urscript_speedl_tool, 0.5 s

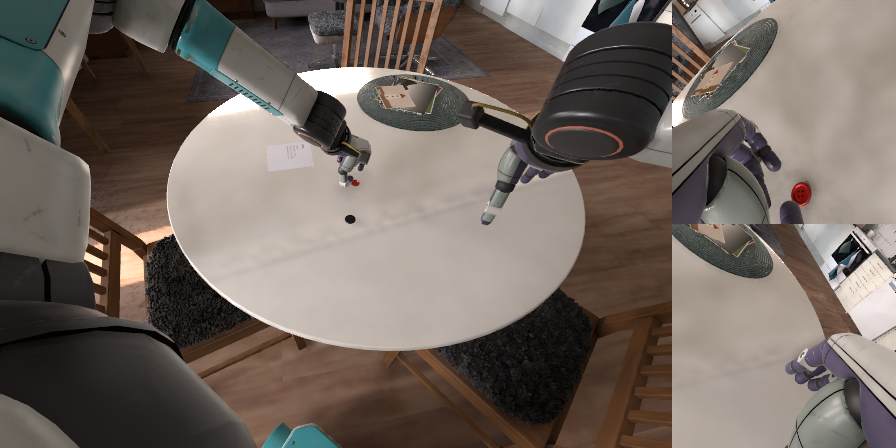R 249 295 296, 0 100 0, 57 0 82, 93, tips 15 -10 122, 21 103 119, 4 105 123, -13 105 119, -28 101 98. L 44 442 496, 0 100 0, -57 0 -82, 14, tips 17 -25 104, 17 -71 105, 7 -36 86, -9 -32 78, -19 -32 70. Camera 461, 0 78 62, 100 0 0

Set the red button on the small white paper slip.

speedl(in_tool([0.000, 0.000, 0.000, 0.00, 0.00, 0.00]), a=5) # right
rq_move(0) # right
set_thumb([0.000, 0.000, 0.000]) # right
set_index([0.000, 0.000, 0.000]) # right
set_middle([0.000, 0.000, 0.000]) # right
set_ring([0.000, 0.000, 0.000]) # right
set_little([0.000, 0.000, 0.000]) # right
speedl(in_tool([-0.002, 0.001, 0.003, 0.00, 0.00, 0.00]), a=5) # left
rq_move(210) # left
set_thumb([0.000, 0.000, 0.000]) # left
set_index([0.000, 0.000, 0.000]) # left
set_middle([0.000, 0.000, 0.000]) # left
set_ring([0.000, 0.000, 0.000]) # left
set_little([0.000, 0.000, 0.000]) # left
